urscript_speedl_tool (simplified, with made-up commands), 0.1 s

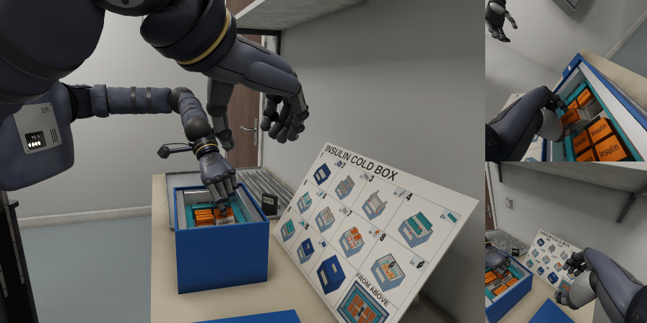R 9 65 364, 2 88 47, 85 -26 46, 44, tips 15 17 124, 21 76 125, 4 76 125, -13 76 121, -27 79 109. L -43 304 650, 32 94 -12, -22 20 96, 10, tips 16 -30 124, 16 -65 125, 6 -45 63, -10 -43 56, -22 -42 51. Base. Camera 435, 0 27 96, 100 -2 0

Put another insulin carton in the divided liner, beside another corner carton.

right: speedl(in_tool([0.000, 0.000, 0.000, 0.00, 0.00, 0.00]), a=5)
right: rq_move(140)
right: set_thumb([0.000, 0.000, 0.000])
right: set_index([0.000, 0.000, 0.000])
right: set_middle([0.000, 0.000, 0.000])
right: set_ring([0.000, 0.000, 0.000])
right: set_little([0.000, 0.000, 0.000])
left: speedl(in_tool([-0.005, -0.018, 0.030, -0.28, 0.17, 0.05]), a=5)
left: rq_move(255)
left: set_thumb([0.000, 0.000, 0.000])
left: set_index([0.000, 0.000, 0.000])
left: set_middle([0.000, 0.000, 0.000])
left: set_ring([0.000, 0.000, 0.000])
left: set_little([0.000, 0.000, 0.000])
set_base([0.000, 0.000, 0.00])
